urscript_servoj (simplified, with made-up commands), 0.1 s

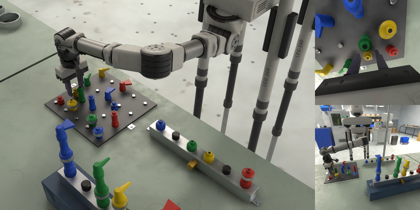R joints -7 103 98 92 77 82 7, 667 -344 27, 1 1 -100, 100 -2 1, 41. Torso joints 593. Base. Camera 1262 645 966, -54 -51 -67, -69 73 0
servoj([-0.1141, 1.8043, 1.7081, 1.6098, 1.3485, 1.4376, 0.1281])
rq_move(161)
set_torso([0.593])
set_base([0.000, 0.000, 0.0000])

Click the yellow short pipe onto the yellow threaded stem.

servoj([-0.1125, 1.7930, 1.7199, 1.6126, 1.3615, 1.4252, 0.1249])
set_base([0.000, 0.000, -0.0002])
